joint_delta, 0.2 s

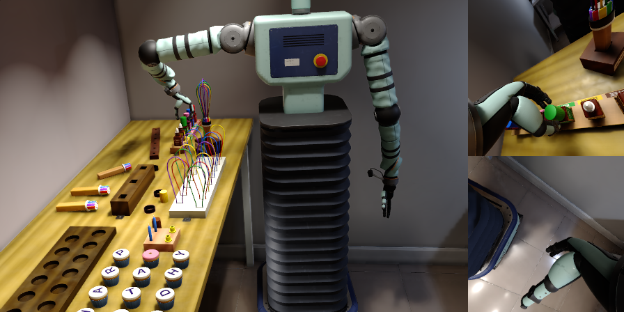R joints -10 13 -1 43 35 -49 16, 56 -334 555, -67 24 -70, 64 -27 -72, 81, tips 13 -10 103, 18 89 104, 3 90 105. L joints -10 85 -19 95 128 -62 -61, 281 491 926, -9 18 -98, -39 90 20, 35, tips 13 -16 104, 20 -63 105, 5 -63 105. Torso joints 373. Base. Camera -1832 150 1588, 93 6 -37, 4 -100 -6

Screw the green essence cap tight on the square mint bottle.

Rt500500500i500500500m500500500 L429553501561407713710501t500500500i500500500m500501500 B500500500
